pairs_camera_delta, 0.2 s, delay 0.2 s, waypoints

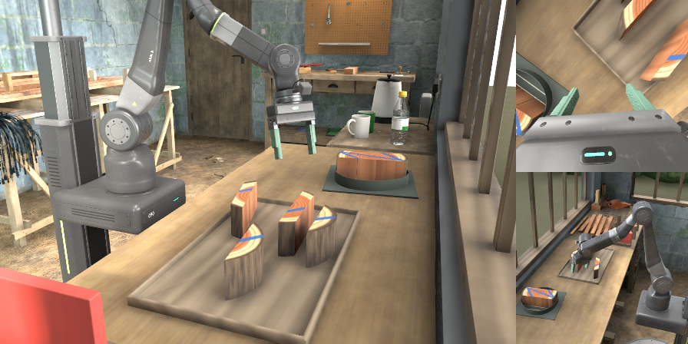R 93 -50 1085, 13 99 6, -88 15 -46, 89. Base. Camera 402, 0 -96 -29

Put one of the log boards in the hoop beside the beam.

position x=-62 y=+23 z=-71 rotation rx=+7.1 ry=+17.6 rz=+8.2 | base forward=+0 left=+0 turn_left=+0.0
